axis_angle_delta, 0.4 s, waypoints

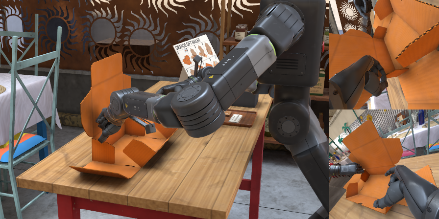R 393 -40 123, -1 88 -47, 100 1 0, 58, tips 15 -3 124, 15 97 125, 6 43 74, -10 40 66, -21 39 59. L 517 217 75, 61 10 -78, -16 99 -1, 0, tips 17 -41 106, 19 -50 107, 7 -45 63, -10 -43 56, -22 -42 51. Base. Camera -70 1402 574, 29 -91 -29, -95 -31 0

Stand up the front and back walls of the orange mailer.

right position: 0.2 0.6 -3.3; rotation: 0.66 -0.12 -0.74 1.1; thumb: 0.0 0.0 0.0; index: 0.0 0.0 0.0; middle: -0.1 0.1 -0.1; ring: 0.0 0.0 -0.1; little: 0.0 0.0 -0.1
left position: -0.1 0.1 -0.7; rotation: 0.48 0.88 -0.02 0.4; thumb: 0.3 -1.8 -1.2; index: 0.4 1.6 -1.2; middle: 0.0 0.0 0.0; ring: 0.0 0.0 0.0; little: 0.0 0.0 0.0
base: 0.0 0.0 0.0
